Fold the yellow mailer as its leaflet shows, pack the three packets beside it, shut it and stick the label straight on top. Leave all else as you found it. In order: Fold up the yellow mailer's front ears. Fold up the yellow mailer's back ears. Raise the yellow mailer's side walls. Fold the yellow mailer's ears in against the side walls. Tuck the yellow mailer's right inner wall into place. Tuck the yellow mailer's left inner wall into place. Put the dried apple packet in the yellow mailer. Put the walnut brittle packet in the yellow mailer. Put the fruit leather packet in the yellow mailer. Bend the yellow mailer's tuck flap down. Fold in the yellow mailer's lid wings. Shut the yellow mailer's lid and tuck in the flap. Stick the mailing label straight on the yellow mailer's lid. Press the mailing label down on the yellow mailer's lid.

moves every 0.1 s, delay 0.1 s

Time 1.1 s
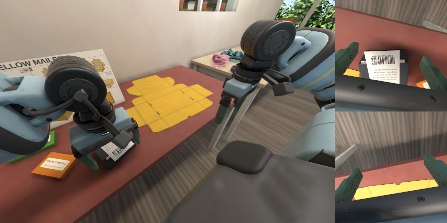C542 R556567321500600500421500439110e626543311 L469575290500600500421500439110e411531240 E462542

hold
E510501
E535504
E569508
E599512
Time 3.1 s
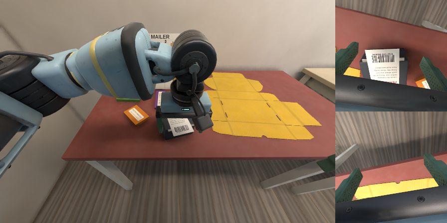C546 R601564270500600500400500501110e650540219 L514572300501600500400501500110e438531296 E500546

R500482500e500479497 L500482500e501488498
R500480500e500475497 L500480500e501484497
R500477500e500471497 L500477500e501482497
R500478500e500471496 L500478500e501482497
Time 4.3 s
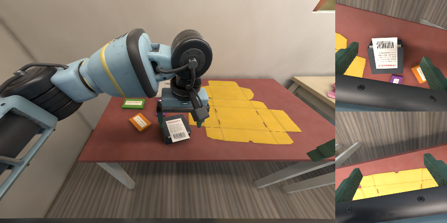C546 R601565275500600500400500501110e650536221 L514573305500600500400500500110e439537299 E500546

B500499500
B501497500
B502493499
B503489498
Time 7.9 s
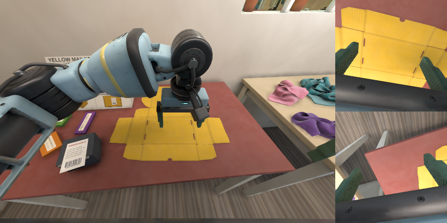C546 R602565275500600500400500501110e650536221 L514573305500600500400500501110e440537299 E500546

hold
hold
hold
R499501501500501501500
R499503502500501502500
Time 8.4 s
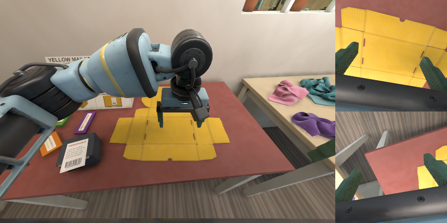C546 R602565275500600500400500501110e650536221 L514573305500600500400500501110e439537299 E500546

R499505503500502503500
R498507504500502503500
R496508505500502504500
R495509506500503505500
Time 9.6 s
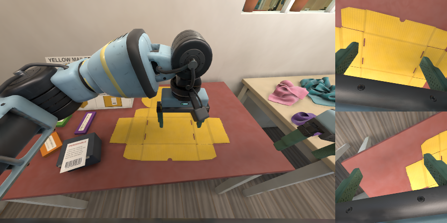C546 R592577285479598500403479511110e649551229 L514573305500600500400500501110e439537299 E500546

R477513515499500506500e493513521
R475513515499500505500e492511523
R473512514499499504500e492510523
R472511514499499503500e491505525
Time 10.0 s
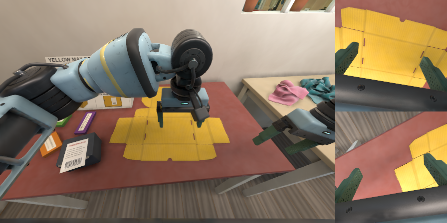C546 R583583291471596498405472512110e646557237 L514573305500600500400500501110e439537299 E500546

R472511513499498502500e490504525
R471510513499498501500e489502527
R471510512500497500500e488498527
R473509510500497499500e487497526
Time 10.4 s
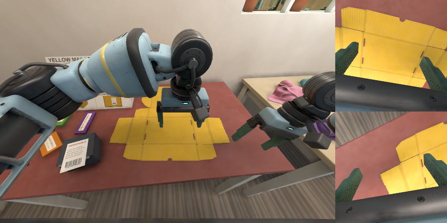C546 R570588297468595496405469510110e641559249 L514573305500600500400500501110e439537299 E500546

R475508509500497497500e487493526
R476509508500498496500e488489525
R479508508501498496500e487489523
R481508507501497496500e487489521
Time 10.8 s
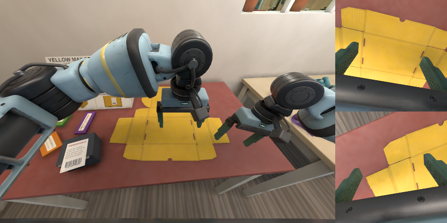C546 R559592301473596494404473506110e636556261 L514573305500600500400500501110e439537299 E500546

R484507507501497495500e487487520
R487507507502498495500e487484518
R489506506502499494500e490484515
R492506505502499494500e489486514
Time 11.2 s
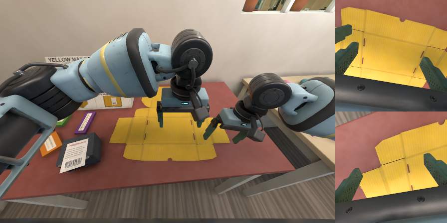C546 R552595304480598495402480502110e630551269 L514573305500600500400500501110e439537299 E500546

R494506505502499495500e489487512
R496505505502499495500e492488509
R497503504502499496500e492488508
R498503504502499496500e493490507
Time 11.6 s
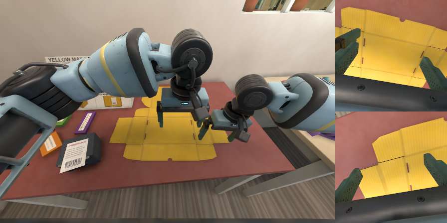C546 R549597306487599497401487500110e626545275 L514573305500600500400500501110e439536299 E500546

R499502503501500497500e495492505
R500501502501500498500e496494503
R500501501e497496502
R500501501
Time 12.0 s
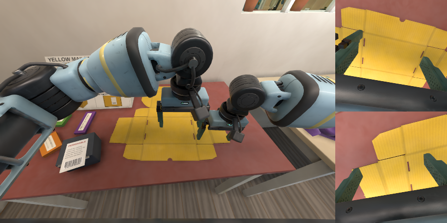C546 R548598307493600499400493499110e623541277 L514573305500600500400500501110e439536299 E500546

R500501500500500499500
hold
hold
hold
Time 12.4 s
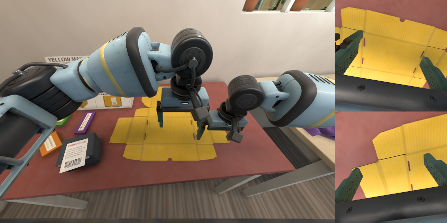C546 R548598307494600500400494499110e623540277 L514573305500600500400500501110e439536299 E500546

L476512501500500499485e472497498
L452525501e446505495
L440530501500499498500e437514490
L441530501499499498500
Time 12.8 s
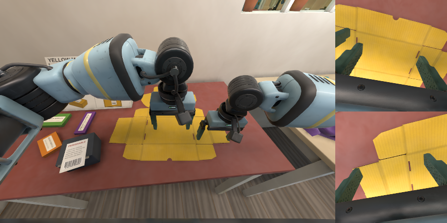C546 R548599307494600500400494499110e623541277 L504578306501600500400501501095e428537298 E500546

L443529501500499498500
L444530501
L443529501500500499500
L446527501499500498500
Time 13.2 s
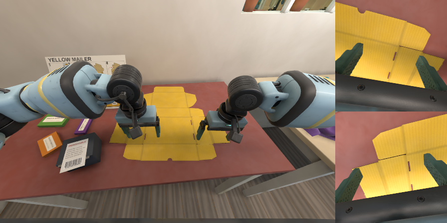C546 R549599307494600500400494499110e623541277 L479591306504600501400504499095e402546290 E500546

L467516500
L489505500
hold
L501500500
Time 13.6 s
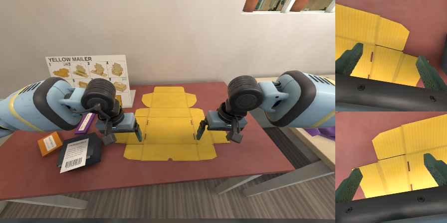C546 R549599307494600500400494499110e623541277 L465599307507600500400507499095e389550281 E500546

R500503500500500500485 L500503500
R499520499 L501520500
R499540499500501500500 L502537501e502515499
R499549498 L502545501500501500500e503518499
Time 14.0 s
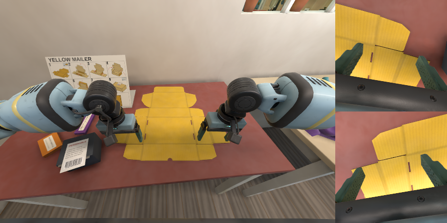C546 R548602307494600500400494499095e623542277 L465602307506600500400506499095e389552281 E500546

R499547498500501500500 L502543501
R498536498 L503534500
R496521500 L504520500
R492509500 L508509500
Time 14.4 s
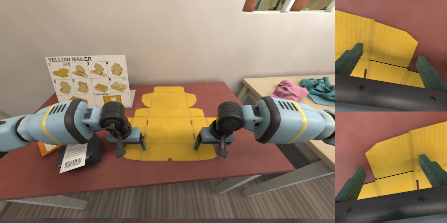C546 R548621306494600499400494500095e621552278 L466620307506600500400506500095e390560280 E500546

R488503500 L512503500
R489503500 L512503500
hold
L506502500500501497500
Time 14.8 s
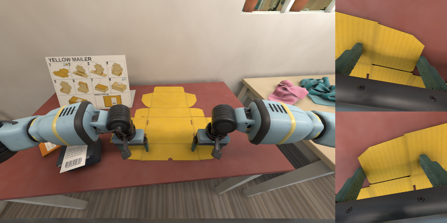C546 R546623307497600500400497501097e619553280 L468622307503600500400503499097e393561283 E500546

hold
L506502500500501498500
R494500500500500499500 L506500500500501502500
R494498500500499494500 L507498500500501506500
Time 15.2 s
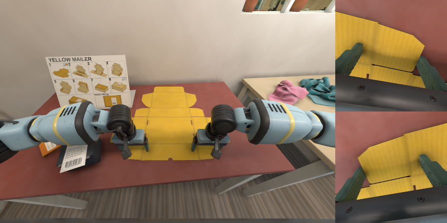C546 R546623307498600500400498501096e618553281 L468621307502600500400502499096e394561283 E500546

R493496500500499492500 L507496500500501509500
R492493500500499494500e484492512 L508494501500501507500
R490486500500499502500e497491503 L510487501500501498500
R488477500500499512500e513492492 L513478500500501488500
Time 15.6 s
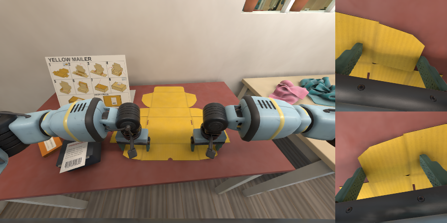C546 R545620307510599500401510501097e613550285 L468619307490599500401490500097e400559287 E500546

R485469500501499524500e527496480 L516469500500501476500
R483466499500499532483e536500471 L518466499500501469483
R482470499500500532500e532504471 L519471499500500469500
R480479499500500528471e522508477 L520479499500500472468
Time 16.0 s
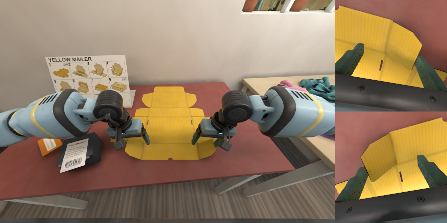C546 R541607307478598500402478501082e622548278 L472605308521598500402521500084e390557282 E500546

R479491499500499521500e511510487 L522492499499501478500
R477501499499499515474 L524502499499501484473
R476510500499500513500 L525511499499500487500
R476517500499500513479 L525518499499500487479
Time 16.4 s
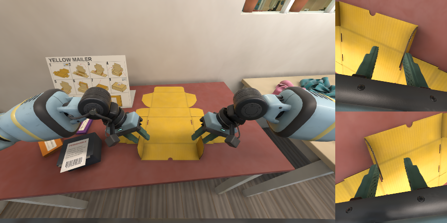C546 R533601307454589500411454500039e628550272 L481599308546589500411546500038e385559277 E500546

R479525500500500512500 L522526499499500488500
R479521501501500511500 L521521501501500489500
R482521500500500509500 L518521500501500491500
R485522500500500508500 L515522499500500492500
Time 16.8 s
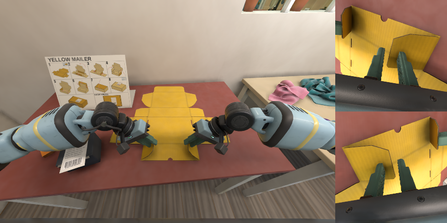C546 R525609306441581500419441500024e626558272 L489607307558581500419558500023e387567275 E500546

R490520500 L510520500e504511498
R494517500 L506517500e504506500
R497510500 L503510500
R500501500 L500503499
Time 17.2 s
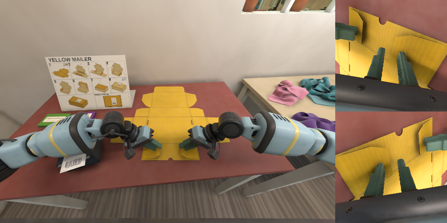C546 R520618307436577500423436500024e624564272 L494616307564577500423564500023e389573274 E500546

R506488500499500497500 L494489500499500503500
R514473500499500494520e507478501 L486474500499500506521
R522465500500500490500 L477465500500500511500
R528467499500500485540 L471468499500500515536
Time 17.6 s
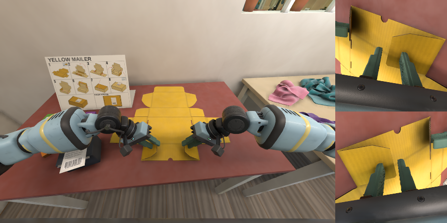C546 R524610306441580500420441500031e625560272 L490609307559581500419559500039e388569275 E500546

R532478499500500483530 L468477501500500517500
R532490503500500482540 L468489504500500517537
R524499522500500485528 L476499522500500515500
R515503543500500489500e482492519 L484503543500500511500e518489517
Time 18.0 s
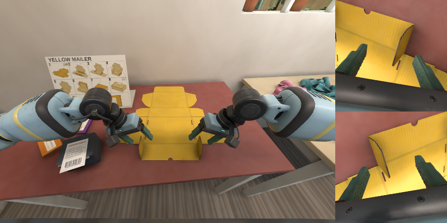C546 R537602308462593501407462500089e627550272 L477601309538592500408538500089e385559277 E500546

R511505553499500491500e476494522 L489505553499500509500e523491520
R510505554500500492500e473495523 L489505554500500509500e525492520
R510505553500500492500 L490506552500500509500
R510504552500500491500 L490505552501500509500
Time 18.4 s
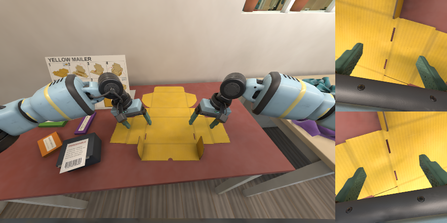C546 R542604330475597500403475501095e618547281 L472603331525597499403525500095e394555284 E500546

R509504553501500491500 L490504554501500509500
R509505553501500492500 L489505553501500509500
R509505548501500492500 L490504548501500508500
R508504544501500493500e457496518 L491504544501500507500
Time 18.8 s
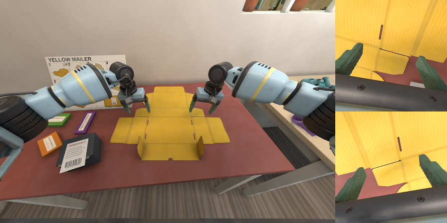C546 R547606353487599499401487501095e603547290 L467605353512599499401512500095e409552293 E500546

R506503534501500494500 L494503534501500506500
R503501517 L497501517
R501501504
hold
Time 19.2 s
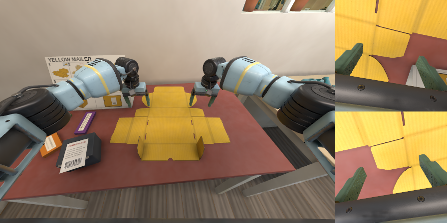C546 R549607364494600500400494500095e589546296 L465605364506600500400506500095e424550297 E500546

L500501500
R500501501
hold
L500501500
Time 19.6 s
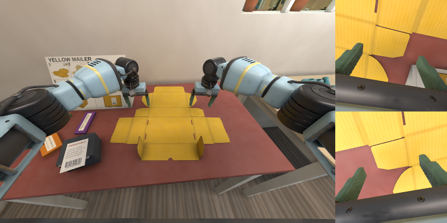C546 R549607364494600500400494500095e589546296 L465606365506600500400506500095e424550297 E500546

hold
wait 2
R501526500 L502525500
R501549501 L504548500
R500547501 L504545500
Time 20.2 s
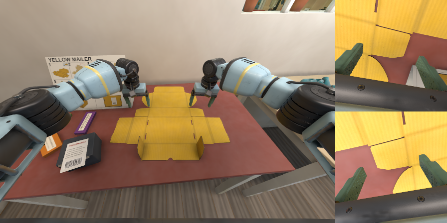C546 R549608364494600501400494500095e588548296 L465606365506600501400506500095e424552297 E500546

R496524502 L504522501
R492508500 L508508500
R487505499 L513505500
R487505499 L513504500
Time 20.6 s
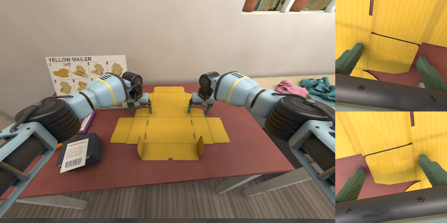C546 R548623365495600501400495501096e585555297 L467621365505600501400505500096e428558298 E500546

hold
hold
hold
R494501500500499498500 L506501499500500502500
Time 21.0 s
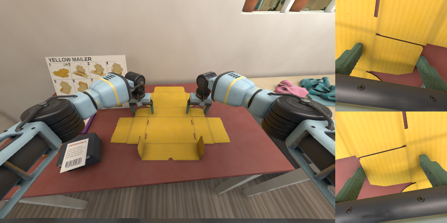C546 R547623365497600500400497501096e583555297 L469621365504600500400504500096e430558298 E500546

R494498500499499494500 L506499500500500507500
R493495500500500492500 L507497500499500509500
R492492499500500493500e487490503 L508495500500500508500
R490485499500499502500 L510488499500500499500
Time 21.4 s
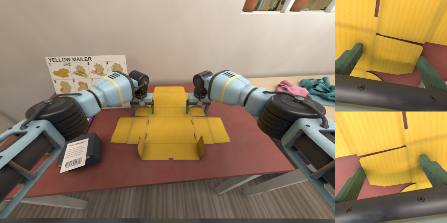C546 R547622365507600500400507500096e579553298 L469620365494600500400494500096e435556298 E500546

R487477499500499512500 L513479499500500489500
R484469499500499523500 L516470499500500477500
R482465499500499531483 L518466499500501469483
R482470500500499531500 L519471499500501469500
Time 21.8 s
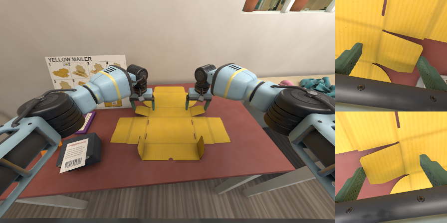C546 R544613364495600500400495500096e584549297 L471612365505600500400505499097e430553298 E500546

R483478500500500527465 L520479500500500473464
R479490500499499520500 L525491500499501479500
R478500500499499514474e501508498 L526502500499501485473
R475509500499500513500e498511499 L526512500500500487500
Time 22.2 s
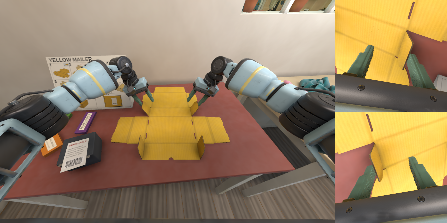C546 R538602365459591501409459500060e593551295 L478599366541591501409541500060e421554297 E500546

R476516500499500513478 L524520500500500487479
R479524500499500511500 L521528500499500489500
R479521501500500510500 L522521501500500489500
R482521499500500509500 L518521499501500491500
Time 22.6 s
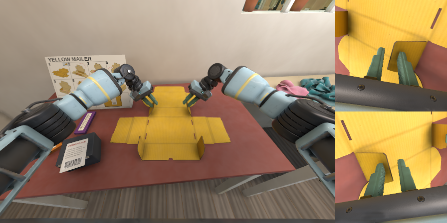C546 R529606364446584499416446500024e591557294 L486604365554584500416554500024e423561296 E500546

R485522500501500508500 L515522499500500493500
R490520501 L510520500500500496500
R494517500 L507517500
R497510500 L504510500
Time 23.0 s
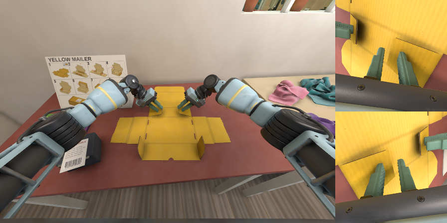C546 R522615364436577500423436500024e587564294 L494613365564577500423564500024e427568295 E500546

R500502500 L500504499
R507487500499500497500 L494491499499500503500
R515472500499500494520 L485476500499500506520
R523464500500500489500 L476465501500500511500
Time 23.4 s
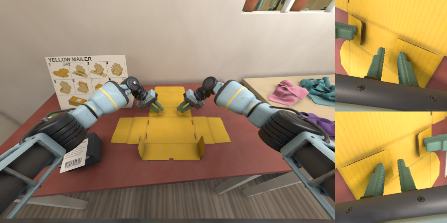C546 R522616364437578500422437500024e587564293 L494614364563578500422563500024e427567294 E500546

R527468499500500485540e512468502 L471467499500500515540
R532478500500500483527e509470502 L468477500500500517528
R532490497500500482540 L468490497500500518540
R527496482500500483500 L474495482500500517527
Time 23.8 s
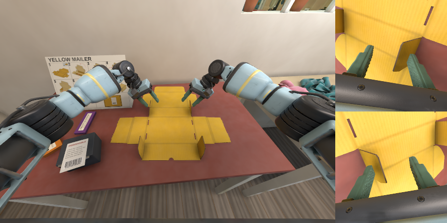C546 R533603364454589500411454500068e592552295 L482602365546589500411546500068e421557296 E500546

R521497466500500484500 L478496466500500516500
R524499459500500485500 L475498459499500515500
R531502461500500487500e534489484 L469502461499500513500
R539508467499500489500e535492480 L461507467499500510500
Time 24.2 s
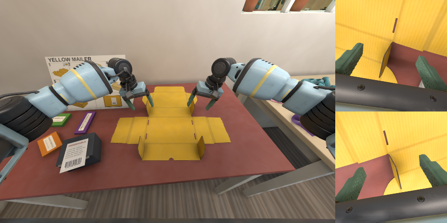C546 R544601352477597501403477500095e604547290 L471600353523597501403523500095e410553293 E500546

R544511473499500492500e533498479 L456510472499501508500
R546512476499500493500e532501477 L453511475499501507500
R546512477499500494500e530501476 L454511476500500507500e467497477
R533509484500500496500 L467508483
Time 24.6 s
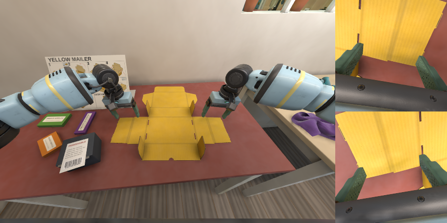C546 R562605340490599500401490500095e619545281 L453603340510599500401510500095e394552284 E500546

R513504493500499498500 L487502494
L498502499499500501500
hold
hold
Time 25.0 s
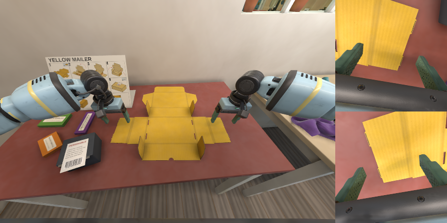C546 R571608335494600500400494499095e624545276 L444606336506600500400506500095e388552280 E500546

L500499500
hold
L500498500
hold
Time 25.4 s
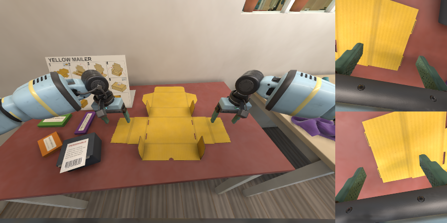C546 R571608335494600500400494499095e624545276 L444606336506600500400506500095e388552280 E500546

hold
hold
R499525501 L502525501
R499547502 L505547501
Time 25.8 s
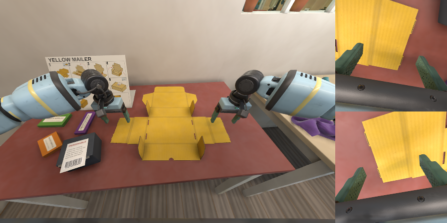C546 R571608335494600500400494499095e624545276 L444605336506600500400506500095e388552280 E500546

R498544501 L506544500
R496524501 L505523501
R492509500 L508509500
R488505499e494498506 L511503499
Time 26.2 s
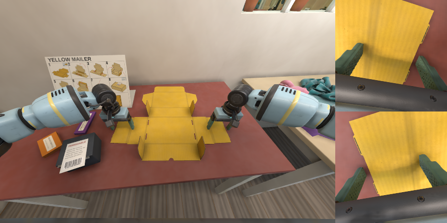C546 R570623336494600500400494499096e622553277 L446621336506600500400506500095e390558280 E500546

R488505499e495498505 L510502500
Re498502501
hold
hold
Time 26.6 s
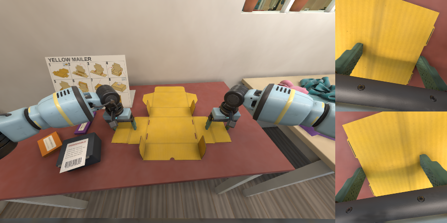C546 R569623336497600500400497500097e620551279 L449621336504600500400504499096e392559282 E500546

R493501499500500499500 L505499500500500503500
R494498499499500494500 L507497501500500508500
R494494499500500492500 L508494501500501509500
R492491499500500494500 L509491500500501507500
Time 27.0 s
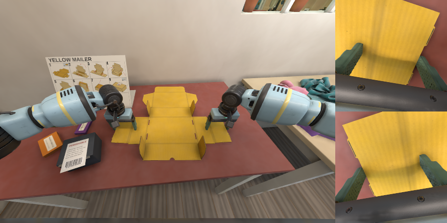C546 R569623336503600500400503500096e618551281 L449621336497600500400497499096e394558284 E500546

R489483499500499502500 L511483500500500499500
R486474499500499511500 L515475500500500490500
R482471499500499514500 L519472499500501486500
R480475499500499513500 L521475499500501487500
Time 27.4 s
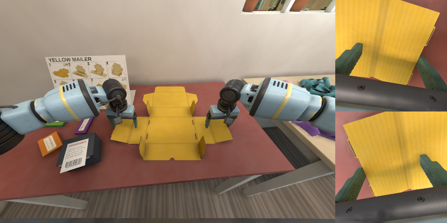C546 R567616336505600500400505500097e618548281 L451614337495600500400495499096e396555286 E500546

R478480500500499511500 L522480500500501488500
R481486500500500510500 L519487500500500490500
R496497500500500506500 L503499500
R513509500499500502500e509501493 L487510499500501498500
